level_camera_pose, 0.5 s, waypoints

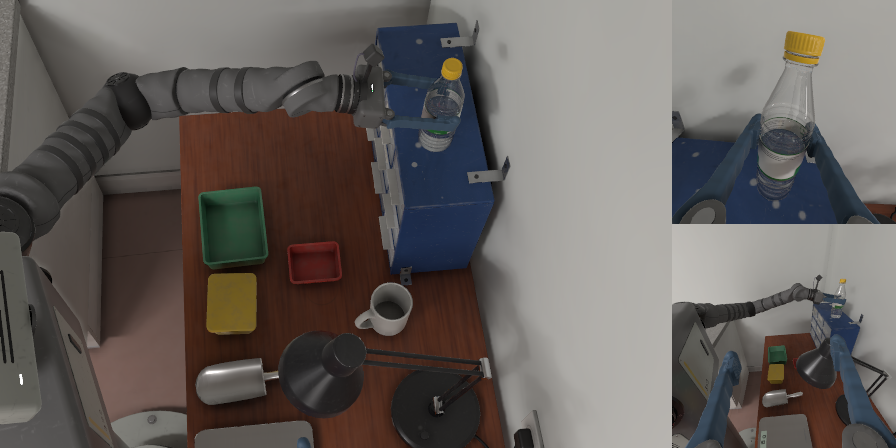R -80 1038 196, -4 24 97, 99 -12 7, 124. L 221 1176 806, 98 21 3, 3 0 -100, 55. Camera 2350, 2 90 44, 100 -3 0
R480759299496524597599488507124 L555794452598521503503500400055

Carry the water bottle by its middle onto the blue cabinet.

L555797451598521503504500400046
